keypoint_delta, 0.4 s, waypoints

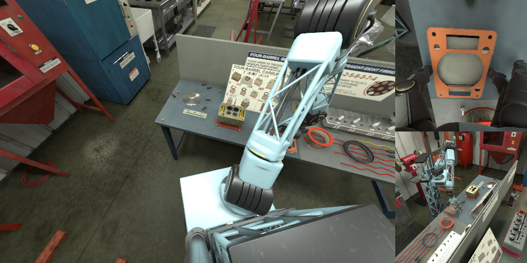R 565 769 440, 0 100 1, 29 -1 96, 126, tips 0 -77 176, 30 117 163, 0 72 179, -30 115 165. Base. Camera 1614, 0 83 55, 100 0 0

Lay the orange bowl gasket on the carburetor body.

R500490500503500508498500492t500504500i500499501m500495500r500499501 B500500500
